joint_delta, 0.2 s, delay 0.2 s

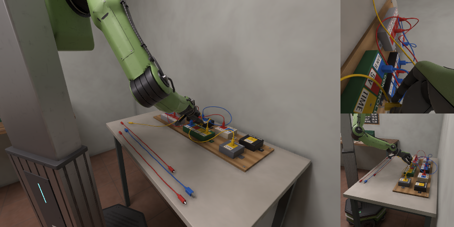R joints -21 35 89 -10 -22, 418 -429 901, 46 -59 -66, 81 59 3, 2, tips 13 33 124, 18 55 126, 6 45 63, -10 37 58. Torso joints 896. Base. Camera -395 -580 1258, 87 35 -36, 37 -93 -2

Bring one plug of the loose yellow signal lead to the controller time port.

R492505442633540498t504516495i501484493m500500500r500500500
